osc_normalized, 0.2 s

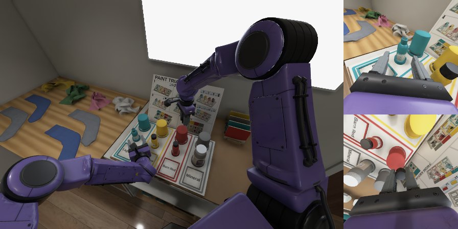R 509 -321 165, 0 0 -100, 99 -12 0, 26. L 572 -65 77, 97 -7 -24, -8 -100 -1, 61. Base. Camera 122 -39 679, 63 -33 -70, -47 -88 0

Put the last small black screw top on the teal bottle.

[0.129, 0.263, -0.003, -0.007, 0.002, 0.217, 0.65, 0.006, -0.006, -0.002, 0.000, 0.000, 0.000, -0.29, 0.000, 0.000, 0.000]
